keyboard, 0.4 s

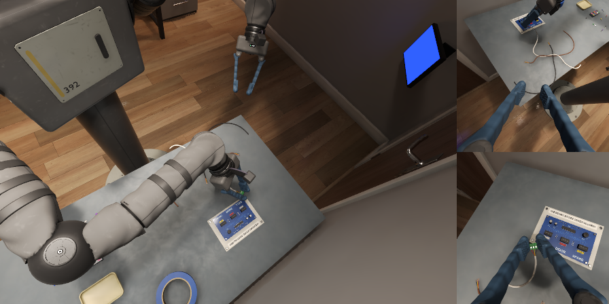R 141 704 199, 52 83 -21, -38 1 -93, 14. L 127 589 536, -9 77 -63, -99 0 15, 30. Camera 769, 12 89 44, 99 -13 0

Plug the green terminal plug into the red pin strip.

R> a20 f5 s17 e16 x14
